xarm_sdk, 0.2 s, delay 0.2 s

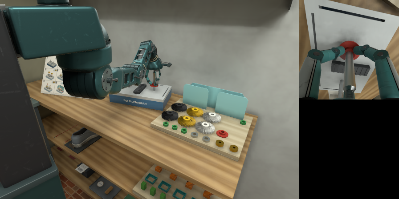R 627 345 933, 0 0 -100, -98 -19 0, 22, tips 0 -19 151, 17 10 151, -16 9 151. Base. Camera -101 -460 1366, 58 68 -45, 76 -65 0
arm.set_servo_cartesian([626.8, 345.4, 932.8, 179.9, 0.1, -79.1])
arm.set_gripper_position(125)
arm.move_thumb(0.0, -19.3, 151.5)
arm.move_index(16.9, 9.7, 151.5)
arm.move_middle(-16.2, 9.4, 151.4)
base.move(0.0, 0.0, 0.0)

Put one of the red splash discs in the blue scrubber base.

arm.set_servo_cartesian([626.9, 345.5, 932.0, 180.0, 0.2, -79.1])
arm.set_gripper_position(154)
arm.move_thumb(0.0, -22.6, 151.8)
arm.move_index(19.5, 11.4, 152.0)
arm.move_middle(-19.0, 11.1, 151.7)
